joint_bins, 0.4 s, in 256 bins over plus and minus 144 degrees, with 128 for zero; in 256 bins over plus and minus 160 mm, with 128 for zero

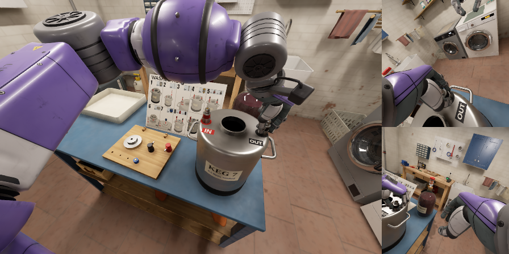R joints 120 95 -60 122 -79 64 -151, 435 -314 392, 17 32 -93, 97 10 21, 20, tips 15 29 125, 24 64 125, 6 64 125, -10 40 66. L joints 133 22 -91 107 77 -63 47, 482 -85 285, 0 0 -100, -71 70 0, 15, tips 16 -33 123, 24 -61 125, 6 -65 125, -10 -43 56. Torso joints 398. Base. Head 18 43. Camera 176 26 523, 70 23 -68, 32 -95 0

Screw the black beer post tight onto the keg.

128 128 128 128 128 128 128 53 128 128 128 128 128 128 128 128 128 128 128 128 125 129 130 125 136 131 109 0 128 126 127 128 130 128 127 128 127 128 128 128 128 128 128 128 128 128
